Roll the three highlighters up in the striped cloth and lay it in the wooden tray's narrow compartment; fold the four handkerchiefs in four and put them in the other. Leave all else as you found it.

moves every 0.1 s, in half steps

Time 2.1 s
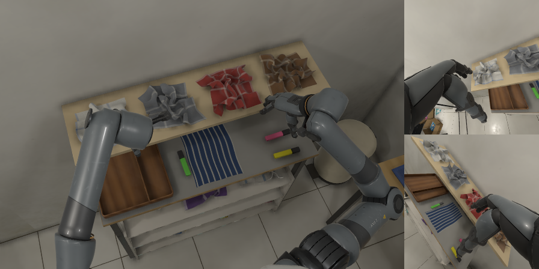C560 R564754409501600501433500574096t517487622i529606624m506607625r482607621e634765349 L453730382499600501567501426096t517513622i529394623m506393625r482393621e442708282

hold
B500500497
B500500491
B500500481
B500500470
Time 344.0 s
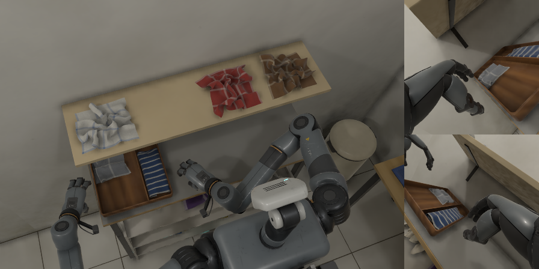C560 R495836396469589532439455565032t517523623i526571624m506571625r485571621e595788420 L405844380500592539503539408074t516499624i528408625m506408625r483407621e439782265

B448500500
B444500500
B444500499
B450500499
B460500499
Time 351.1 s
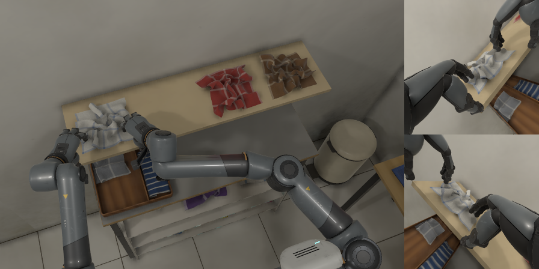C560 R454780409484597520441474577065t516506623i527587625m506588625r484588621e565759368 L412781394501597526495526404068t517496624i527411625m506411624r484410621e437774282

R501540504e506512508 L500542500
R499514502 L500514500
hold
hold
hold
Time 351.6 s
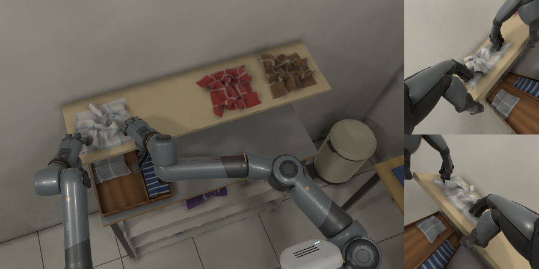C560 R453785409484597521441474577065t516506623i527587625m506588625r484588621e565761369 L412786394501597526496526404069t516496624i527411625m506410624r484410621e437775279

hold
hold
R502500501 L500500500
R502502501 L500502500
hold
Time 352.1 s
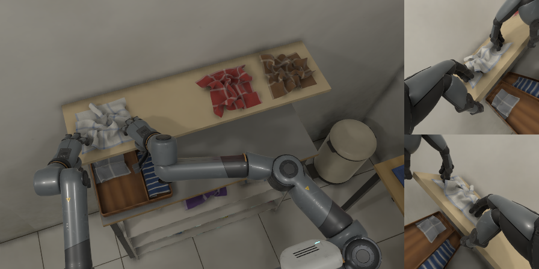C560 R454786409484597520441474577065t516506623i527587625m506588625r484588621e565761370 L411787394501597526496526403069t516496624i527411625m506410624r484410621e437775279

R500504500 L502502501
L502502501
R503504499 L501504498
R505504498m500499500 L501504496
R508504496 L502502494
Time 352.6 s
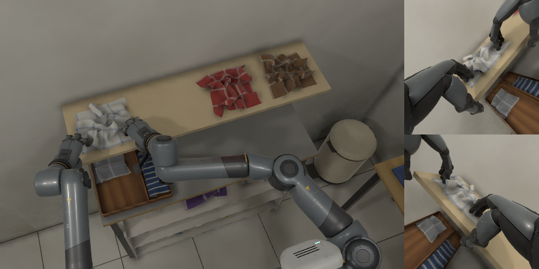C560 R454786409484596521441474577066t516506623i527587625m506590624r484588621e566761370 L412788394501597526496526403069t516496624i527411625m506410624r484410621e437776279

R512502496 L503502492
R515502495m500497500 L503502491
R515504495 L504502489
R515502495m500497500 L504502489
R513502494 L503504491
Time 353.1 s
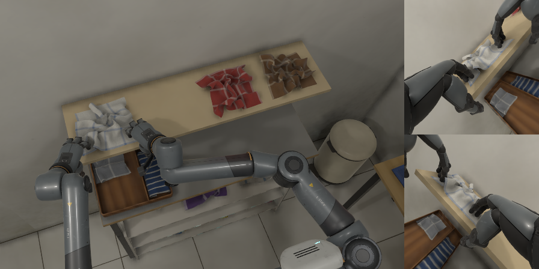C560 R457786407484596521441473577066t516506623i527587625m506589624r484588621e570761373 L413788391501597526496526404070t516496624i527411625m506410624r484410621e437775275

R513502494m500496500 L503504491
R515504495 L503504491
R515504495m500496501 L503504491
R514502496 L503502491
R512504496 L503504491
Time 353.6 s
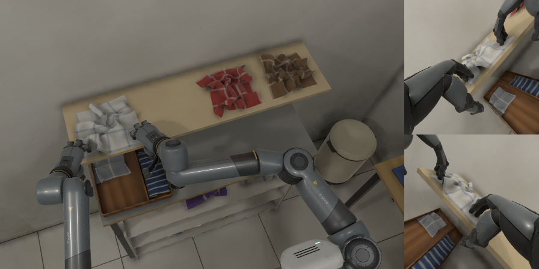C560 R461786406484596521441473576065t516506623i527587625m506587625r484588621e574761376 L413788388501596526496526404070t516496624i527410625m506409624r484410621e437774272

R513504494 L503504491
R515504495m500497500 L504504489m500502501
R515504495 L504504489m500503501
R513504494 L503504491
R512504496 L501504490m500504500
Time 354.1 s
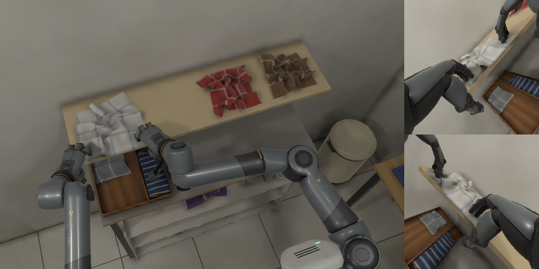C560 R464786404484596521441473576065t516506623i527587625m506587625r484588621e577762378 L415788385501596526495526404071t516496624i527410625m506408625r484410621e437772268

R512504496 L501504490
R515504495m500497499 L503504491m500504500
R515504495 L503504491m500504500
R514504496m500498499 L504504489m500504500
R512502496m500499500 L503504491
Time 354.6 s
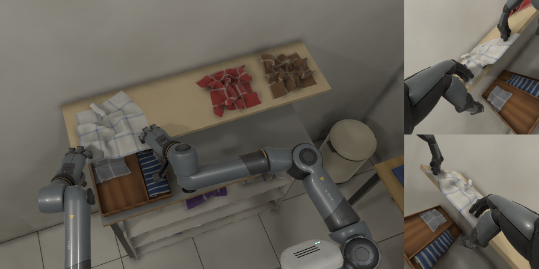C560 R468786402484596521441473577064t516506623i527587625m506586624r484588621e580762379 L416788383501596526495526404070t516496624i527410625m506409625r484410621e438770265

R510502497 L501504492m500504500
R505502498
L501504498
Rm500499500
Rm500500501
hold
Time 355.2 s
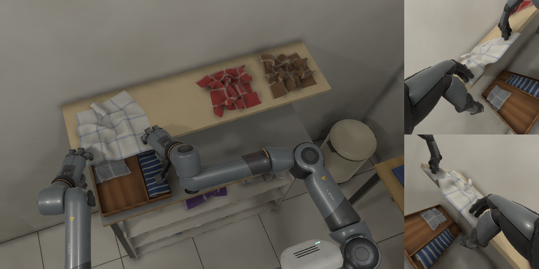C560 R470786402484596521442474577065t516506623i527587625m506587624r484588621e582762380 L416788382501596526495526404070t516496624i527410625m506411625r484410621e438769263

R499502502500500500500t501501500i500499500m500499500r500499500 L500502500501500498500t500501500m500501500r500503500
R499500502504500501500 L500500500504500499500t500495500i500502500m500502500r501506500
R499500504507500505500r500495500 L499498502509500499500t500500499i500501500m500502500r500502500
R499498504512500508500t500507500i500496500m500498500r501493500 L501494503513500498500t500497500i500503500r500501500
R499498504513500511500t500503500i500497500r500499500 L502496505517500500500t500497500i500504500m500504500r500502500
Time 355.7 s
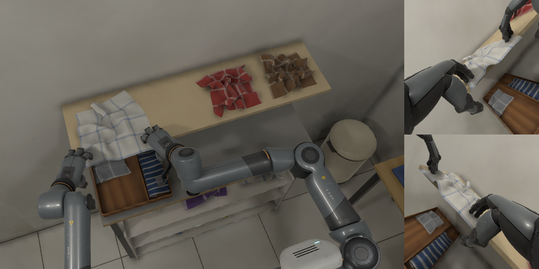C560 R469786402480594528443466575059t517510623i527585625m506585624r484582621e583763381 L416787382502594534495534406065t517494624i527412625m506413625r484413621e438770261

R499500504513500511500t500503500m500499500r500496500 L502500505517500500500t500495500
R496504505513500511500t500507500i500495500m500497500r500496500 L502504507518500498500i500504500m500505500r500505500
R496506505515500512500t500504500m500495500r500496500 L502504507518498498500t500496500i500504500m500504500
R497504503515500512500t500504500i500495500r500496500 L502504507517498500500t500496500i500504500m500505500r500505500
R499502504513500511500t500503500i500496500m500495500 L504502508517500500500t500496500i500504500m500504500r500504500
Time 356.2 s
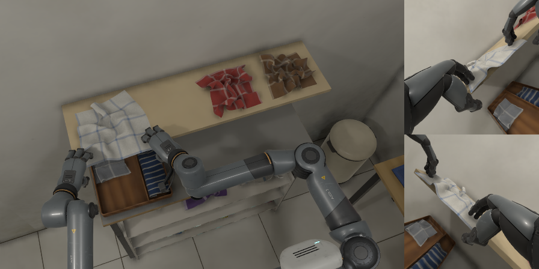C560 R468787404470587540447450569048t517515623i526579625m506580624r485578621e585767382 L417788385503587549496549413052t517488624i527418625m506420625r484419621e439776258

R499502504513500511500t500503500i500495500m500495500r500496500 L504502508517500500500t500496500i500505500m500505500r500505500
R496504505513500511500t500504500m500495500e504504501 L502504507517500500500t500496500i500505500m500504500r500504500
R496504505514500509500t500504500i500495500m500495500r500495500 L502504507517500500500t500496500i500505500m500505500r500505500e504530495
R496502505514500509500t500504500m500495500 L502502507518500498500t500496500i499505500m500504500r500505500
R499502504515500512500t500504500i500496500m500495500r500495500 L504502506520500498500t500496500i499506500m500505500r500505500
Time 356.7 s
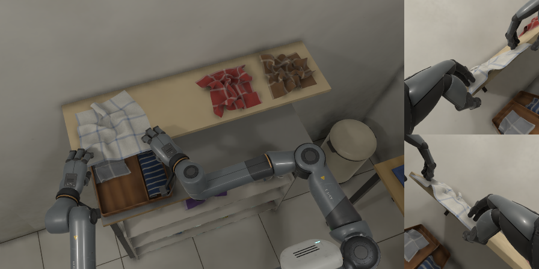C560 R467787406462578551453437562036t517520624i526572625m506572624r485572621e586768382 L417788387504578563497563423040t517482624i526426625m506427625r485427621e440785256

R499506504515500512500t500504500i500496500m500496500 L504504506519500500500t500496500i499505500m500504500r500505500
R499502504511500510500t500504500i500496500m500496500r500497500 L502502507515500499500t500496500i500505500m500505500r500504500
R497502503508500507500t500501500i500499500m500499500 L501502504511500500500t500495500m500503500
R499502502505500504500t500507499i500496500m500498500 L501500503506500500500t500495500e501506498
Rt500501500i500499500m500499500 L502500501t500497499i500503499m500501499r500501500
